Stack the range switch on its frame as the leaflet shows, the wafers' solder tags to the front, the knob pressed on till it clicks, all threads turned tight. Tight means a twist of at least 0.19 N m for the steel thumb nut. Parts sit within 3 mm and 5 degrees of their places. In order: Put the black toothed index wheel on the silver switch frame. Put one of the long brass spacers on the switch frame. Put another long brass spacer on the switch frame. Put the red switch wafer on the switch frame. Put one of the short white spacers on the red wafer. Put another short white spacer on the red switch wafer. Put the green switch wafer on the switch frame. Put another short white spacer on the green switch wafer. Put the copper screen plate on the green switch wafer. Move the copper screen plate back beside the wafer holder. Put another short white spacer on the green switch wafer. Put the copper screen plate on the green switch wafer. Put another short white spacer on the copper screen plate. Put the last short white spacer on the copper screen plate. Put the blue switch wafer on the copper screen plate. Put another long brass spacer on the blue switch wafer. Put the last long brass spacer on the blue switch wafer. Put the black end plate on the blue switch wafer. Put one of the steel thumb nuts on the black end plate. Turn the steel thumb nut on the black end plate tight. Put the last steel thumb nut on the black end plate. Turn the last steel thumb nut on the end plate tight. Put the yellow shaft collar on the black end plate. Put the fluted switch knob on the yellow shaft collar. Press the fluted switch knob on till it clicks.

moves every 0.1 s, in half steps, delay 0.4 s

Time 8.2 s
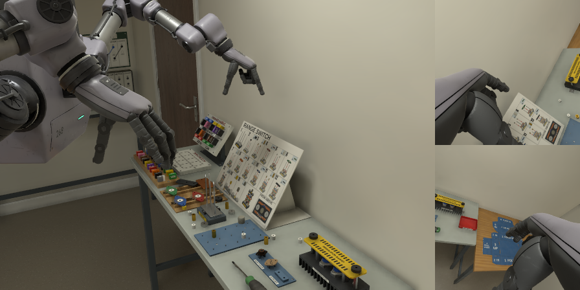C520 R466560406500600500600500493096t515488623i526605624m505606625r484606622l460602603e390531349 L519572577500600500400500507072t515512623i526395625m505456574r489460566l473463560e423500615

hold
hold
hold
E503500
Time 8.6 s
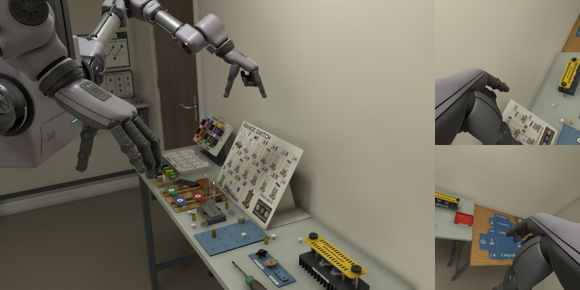C520 R462560398500600500599500490096t515488623i526605624m505606625r484606622l460602603e384531343 L520572567500600500401500510072t515512623i526395625m505456574r489460566l473463560e425500608

E519499
E545498
E578497
E608496
E635495
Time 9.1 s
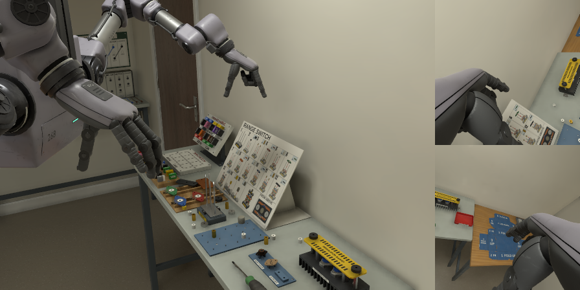C520 R462560399500600500599500490096t515488623i526605624m505606625r484606622l460602603e384531343 L520572568500600500401500510072t515512623i526395625m505456574r489460566l473463560e425500608

E652495
E659494
E655494
E643495
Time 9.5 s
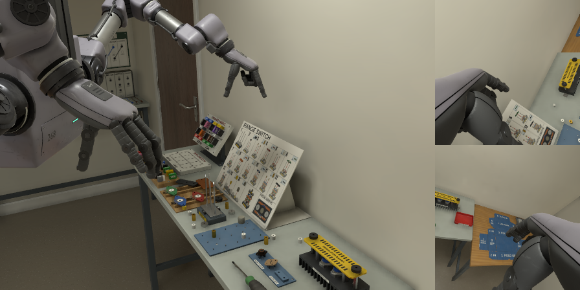C520 R462560398500600500599500490096t515488623i526605624m505606625r484606622l460602603e384531343 L520572568500600500401500510072t515512623i526395625m505456574r489460566l473463560e425500608

E620496
E590497
E556498
hold
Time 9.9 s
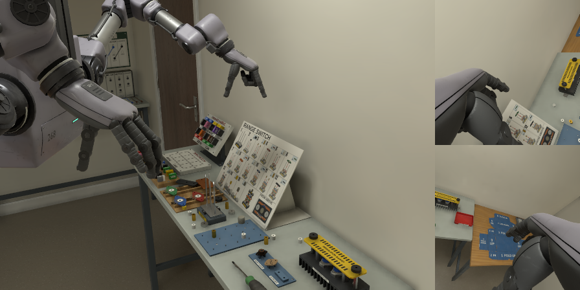C520 R462560398500600500599500490096t515488623i526605624m505606625r484606622l460602603e384531343 L520572568500600500401500510072t515512623i526395625m505456574r489460566l473463560e425500608

hold
hold
hold
hold
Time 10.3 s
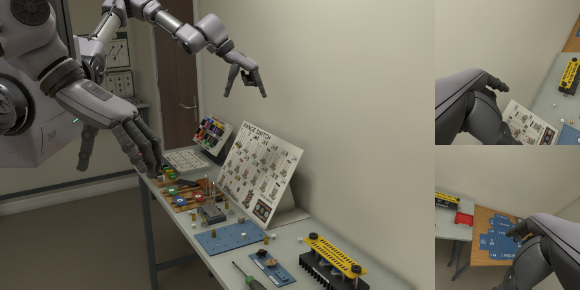C520 R462560398500600500599500490096t515488623i526605624m505606625r484606622l460602603e384531343 L520572568500600500401500510072t515512623i526395625m505456574r489460566l473463560e425500608

hold
L502520514497498497500t500499500i500502500
L506542527493494496500t500496501i499505501
L506568538489490494500t500492501i499508501
L507586543487486493500t500490501i499509501
L503598538487484493500t500489500i499510500
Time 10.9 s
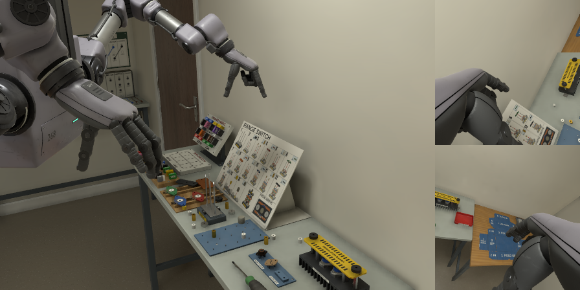C520 R462560398500600500599500490096t515488623i526605624m505606625r484606622l460602603e384531343 L520572568500600500401500510072t515512623i526395625m505456574r489460566l473463560e425500608

L499600531489480494500t500489500i499510500
L495596521490478495500t500489500i499511500e472682496
Re501502499 L493590513490480498500t500489500i499511500e474672478
L487588504489478500500t500489500i499511500
